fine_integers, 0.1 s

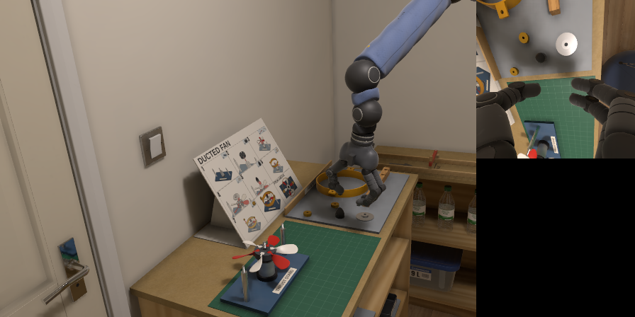R 608 -381 105, 18 -3 -98, -94 30 -18, 49, tips 0 -37 160, 15 35 162, -15 35 162. Base. Camera 359 820 705, 42 -84 -35, -91 -41 -10
60814,-38109,10502,-17809,24278,-2006,4938,0,-3654,16021,1517,3526,16186,-1517,3543,16152,0,0,0

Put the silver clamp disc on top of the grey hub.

58926,-43260,8520,-17684,25953,-91,4910,0,-3644,16073,1517,3511,16198,-1517,3556,16194,4,-1,-3
